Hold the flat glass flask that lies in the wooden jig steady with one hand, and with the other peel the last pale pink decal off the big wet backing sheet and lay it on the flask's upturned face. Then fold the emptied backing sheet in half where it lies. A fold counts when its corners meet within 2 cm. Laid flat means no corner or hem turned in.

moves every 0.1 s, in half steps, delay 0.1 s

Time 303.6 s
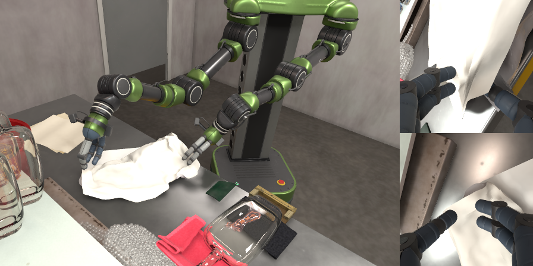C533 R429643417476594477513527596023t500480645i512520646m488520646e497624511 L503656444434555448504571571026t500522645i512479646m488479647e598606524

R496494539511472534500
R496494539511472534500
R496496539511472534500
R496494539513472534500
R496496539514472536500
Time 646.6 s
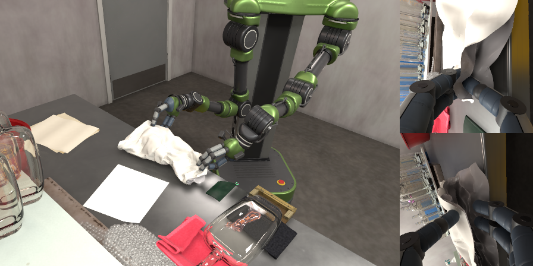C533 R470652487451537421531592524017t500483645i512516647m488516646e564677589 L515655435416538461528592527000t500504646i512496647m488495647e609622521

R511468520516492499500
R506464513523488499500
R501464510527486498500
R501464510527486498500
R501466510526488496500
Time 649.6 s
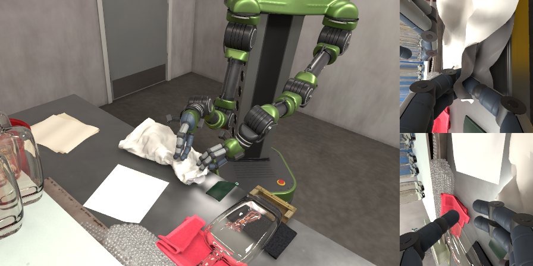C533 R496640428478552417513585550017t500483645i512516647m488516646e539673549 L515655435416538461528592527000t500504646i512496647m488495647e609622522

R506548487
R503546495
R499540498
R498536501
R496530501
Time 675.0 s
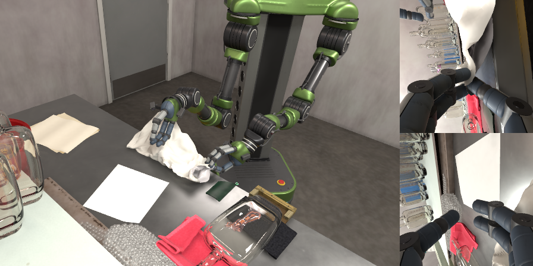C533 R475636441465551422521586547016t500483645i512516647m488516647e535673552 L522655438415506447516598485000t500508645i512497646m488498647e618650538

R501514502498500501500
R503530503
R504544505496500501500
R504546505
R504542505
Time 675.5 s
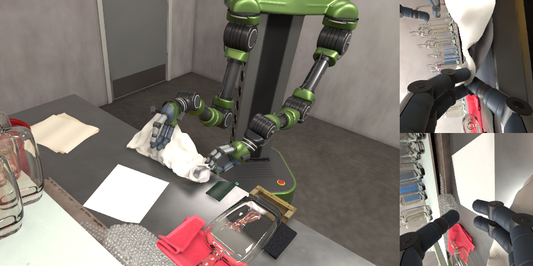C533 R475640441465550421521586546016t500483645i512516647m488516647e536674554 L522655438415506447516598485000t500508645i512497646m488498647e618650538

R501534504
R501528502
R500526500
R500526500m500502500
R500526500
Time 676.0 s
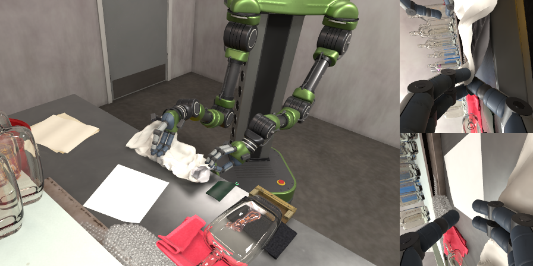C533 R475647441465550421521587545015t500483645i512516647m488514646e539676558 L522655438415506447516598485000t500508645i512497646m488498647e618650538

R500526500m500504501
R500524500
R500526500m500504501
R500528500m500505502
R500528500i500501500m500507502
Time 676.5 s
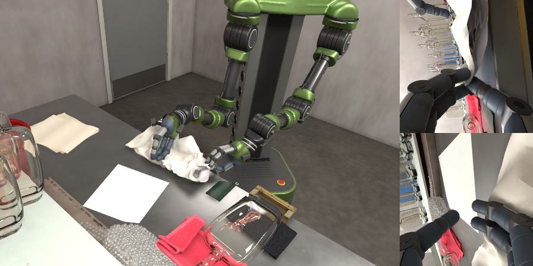C533 R475652441465550421521587545014t500483645i512515647m488512645e540676560 L522655438415506447516598485000t500508645i512497646m488498647e618650538

R500528500m500509503
R500522500
Rm500512503
Ri500503500m500512503
Ri500503501m500512503
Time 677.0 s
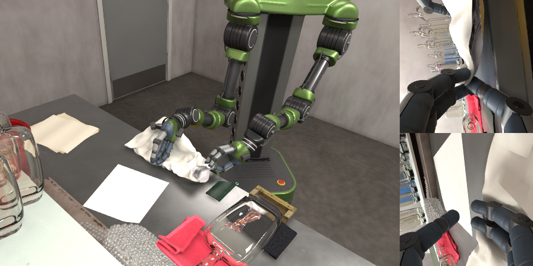C533 R475655441465550421521587545014t500483645i512514646m488513646e540676561 L522655438415506447516598485000t500508645i512497646m488498647e618650538

Ri500504501
Rm500511503
Rm500511503
hold
Rm500511502
hold
Ri500504501
R503500501
R503486501
R501470502
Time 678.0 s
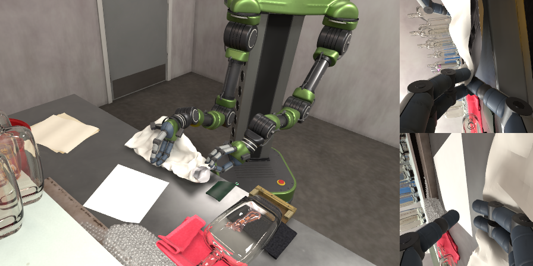C533 R475655441465550421521587545016t500483645i512516646m488516647e540676561 L522655438415506447516598485000t500508645i512497646m488498647e618650538

R501456502i500502501
R501446502i500499500m500505501
R501444504i500497499m500496499
R494446508i500497499m500492498
R475460519500506500500m500492498
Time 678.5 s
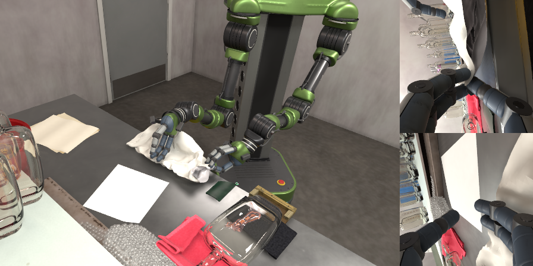C533 R475648441465550421521587546021t500483645i512518647m488525649e539676558 L522655438415506447516598485000t500508645i512497646m488498647e618650538

R456474531500512500500
R442486542500518500500
R442490542501518502500m500498500
R460492532m500499500
hold
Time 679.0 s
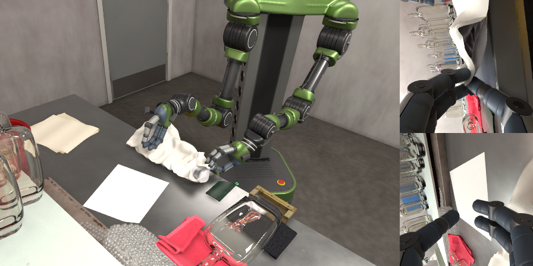C533 R467643446459550424524587544017t500483645i512516647m488517647e536675557 L522655438415506447516598485000t500508645i512497646m488498647e618650538

hold
hold
hold
R503498501
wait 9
R501508502
R501518502
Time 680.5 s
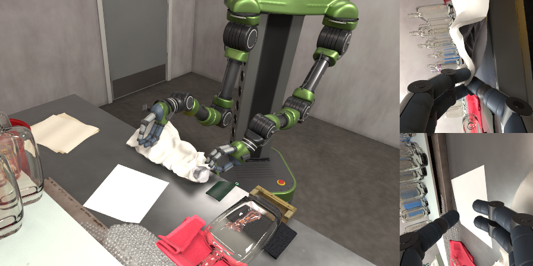C533 R464643448457550425525587544016t500483645i512516647m488516647e536675557 L522655438415506447516598485000t500508645i512497646m488498647e618650538

R501528502501500497500
R500532500
R500532500
R500532500502500499500
R501530502
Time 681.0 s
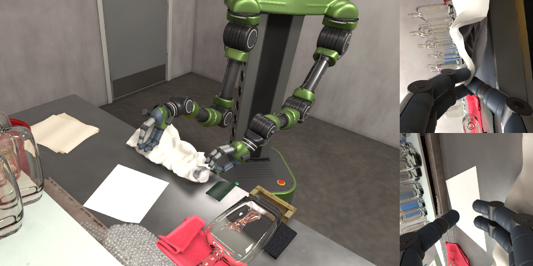C533 R464648448457551425526586544016t500483645i512516647m488516647e537676559 L522655438415506447516598485000t500508645i512497646m488498647e618650538

R501532502502500499500
R500532500502500499500
R500530500
R500520500502500499500
R503510501
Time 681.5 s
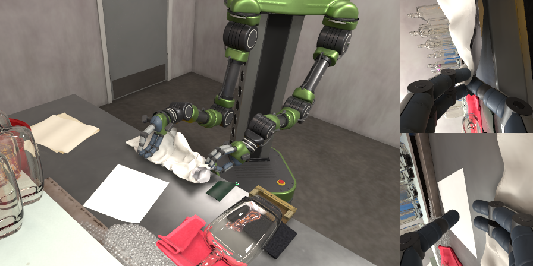C533 R463654448458552426526585545016t500483645i512516646m488516647e538676561 L522655438415506447516598485000t500508645i512497646m488498647e618650538

R503490501
R504472501i500504501
R506456500500498500500
R506446500
R507444502i500500501
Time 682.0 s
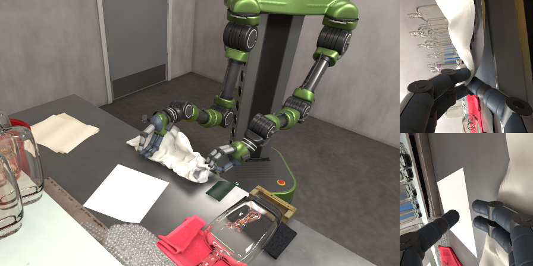C533 R464653448458553426526585546016t500483645i512516646m488516647e538676560 L521655438415506447516598485000t500508645i512497646m488498647e618650538

R510446499500496500500
R530460482500492500500i500499500
R555474463500486500500
R574486449500482500500
R582490442498480501500
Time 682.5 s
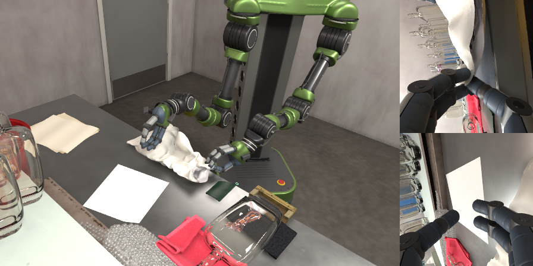C533 R466644446460553425525585547016t500483645i512516647m488516647e536675556 L522655438415506447516598485000t500508645i512497646m488498647e618650538

R584492441498478501500
R578492443500480500500
R558494460500486500500
hold
hold
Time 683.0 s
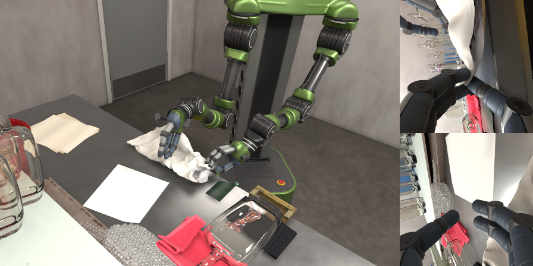C533 R483643434471553420518585550016t500483645i512516647m488516647e537674552 L522655438415506447516598485000t500508645i512497646m488498647e618650538

hold
hold
R501508502
R501518502
R501528502498498501500
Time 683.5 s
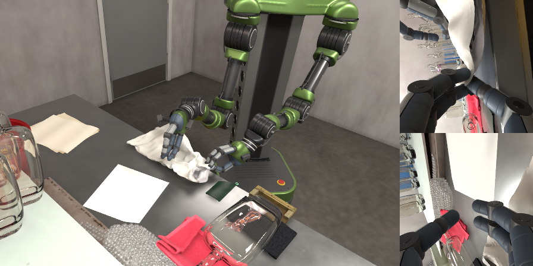C533 R485643433472553420517585550016t500483645i512516647m488516647e537674551 L522655438415506447516598485000t500508645i512497646m488498647e618650538

R501530502
R501532502498500501500
R501532502
R503532501
R503532501498500501500
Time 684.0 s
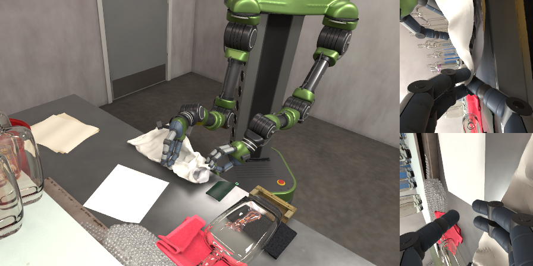C533 R485650433472552419517585549016t500483645i512516647m488516647e539675554 L522655438415506447516598485000t500508645i512497646m488498647e618650538

R503532501
R501534502i500503501
R500528500i500505501
R500514500i500505501
R501494502i500506501
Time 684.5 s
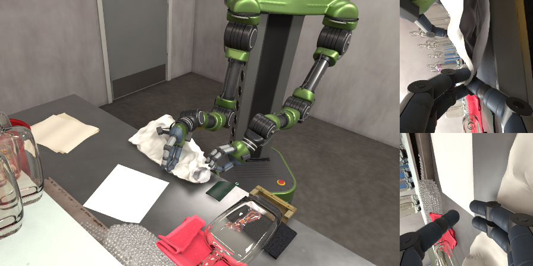C533 R485655433472551419517586549013t500483645i512513646m488513646e540675557 L522655438415506447516598485000t500508645i512497646m488498647e618650538

R501472502m500504501
R501454502i500505501m500505501
R501442504m500503500
R502440506i500499500m500501500 L503496503
R502444506m500499500
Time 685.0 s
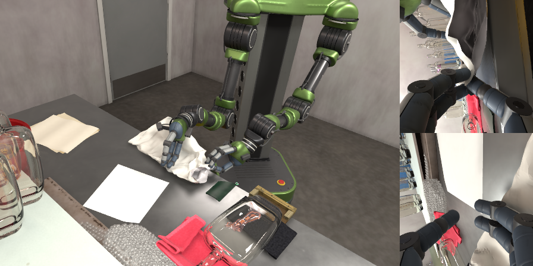C533 R485649433472552419517586549018t500483645i512519647m488517647e539675555 L522655438415506447516598485000t500508645i512497646m488498647e618650538

R501460504
R501476504i500498500
Ri500499500
hold
hold
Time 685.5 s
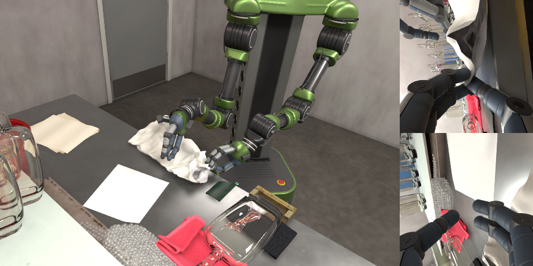C533 R485643433472552419517586549016t500483645i512516647m488516647e538674552 L522655438415506447516598485000t500508645i512497646m488498647e619650538

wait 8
R493468511500502500500t500497500i500503500m500503500
R483438520500504500500t500489500i500511500m500511500
R476410529498506501500t500484500i500516500m500516500
R470408537i500514500m500514500
R459428555498506501500
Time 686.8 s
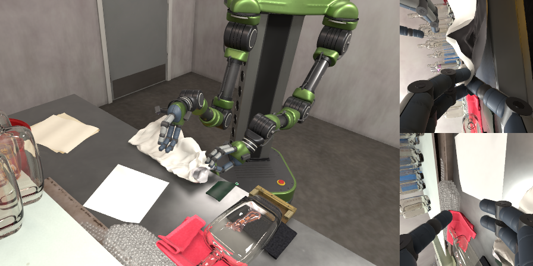C533 R482634436470551419518586548039t500471646i512527647m488527647e536673550 L522655438415506447516598485000t500508645i512497646m488498647e619650538

R447454576498506501500
R437476592496506501500
R434486600495506504500
R432490602495506504500
R432490602495508504500
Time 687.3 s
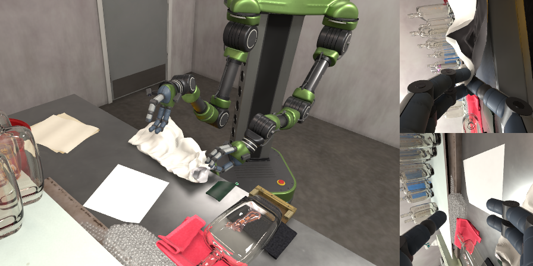C533 R470626452467549419519587546050t500466645i512533647m488533647e532673552 L522655438415506447516598485000t500508645i512497646m488498647e619650538

R432490600496508501500
R432490600496506501500
R432488600496506501500
R437490603494504502500
R458502604492498502500
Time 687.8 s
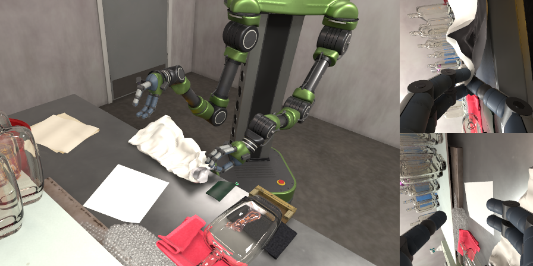C533 R456624472463546420520589542050t500466645i512533647m488533647e530674561 L522655438415506447516598485000t500508645i512497646m488498647e619650538

R482514607489488504500
R502522609487480504500
R511524610485476505500
R513526609485476505500
R513526609485476505500
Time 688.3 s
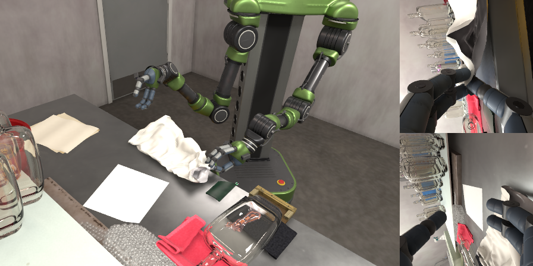C533 R453628493470539413514592536050t500466645i512533647m488533647e534677570 L522655438415506447516598485000t500508645i512497646m488498647e619650538

R513526609485476505500
R515528604485476505500
R526538580485478505500
R538548551485480505500
R547558527486482502500
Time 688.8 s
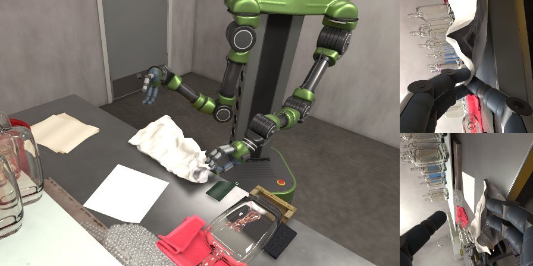C533 R457634512483528406505596528050t500466645i512533647m488533647e541678576 L522655438415506447516598485000t500508645i512497646m488498647e619650538

R550562517486484502500
R551562515485484501500
R549558514485486501500
R537542509490490501500
hold
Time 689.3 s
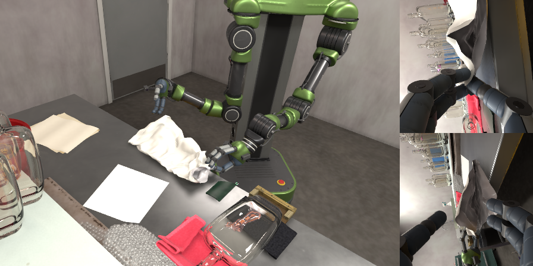C533 R467646516493518402501598518050t500466645i512533647m488533647e552678577 L522655438415506447516598485000t500508645i512497646m488498647e619650538

hold
R503500503500498500500
hold
R501498502
R506494492500498500500t500505500i500495500m500495500
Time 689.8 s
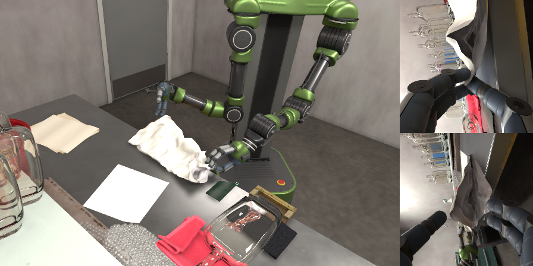C533 R468648516495517402501599517050t500466645i512533647m488533647e555678577 L522655438415506447516598485000t500508645i512497646m488498647e619650538

R513488475502494499500
R520480458502492499500t500505500i500495500m500495500
R525476448503490501500t500502500m500498500
R526474445503490501500t500508498i500494498m500494498
R528474445503488501500t500503499i500497499m500497499
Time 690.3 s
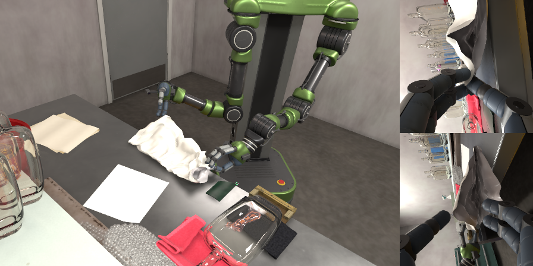C533 R471645509499518402500598518039t500471645i512528647m488528647e554678577 L522655438415506447516598485000t500508645i512497646m488498647e619650538

R528474445502488499500t500508498i500494499m500494499
R528474445502488499500t500498501i500501501m500501501
R523478455502492499500t500497501
R516486472
hold
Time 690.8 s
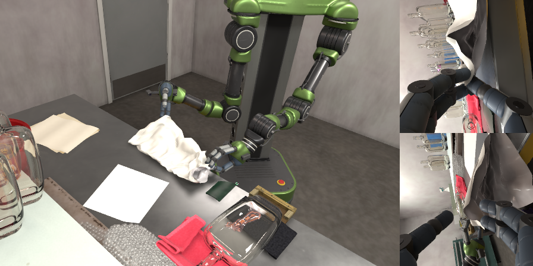C533 R476641498506520402499598520034t500474645i512525646m488525646e550678577 L522655438415506447516598485000t500508645i512497646m488498647e619650538

R504496499
hold
hold
R500504487
R500510473
R501512464
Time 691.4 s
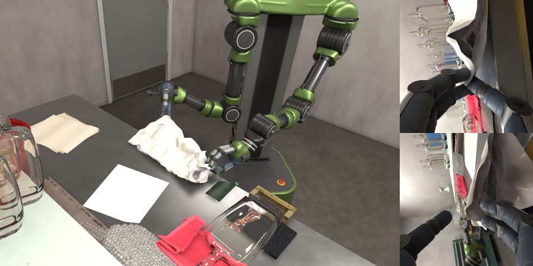C533 R477641496507520402499598520035t500473645i512526647m488526647e550678577 L522655438415506447516598485000t500508645i512497646m488498647e619650538

R503510465
R505506469
R503504472
R504500480
hold
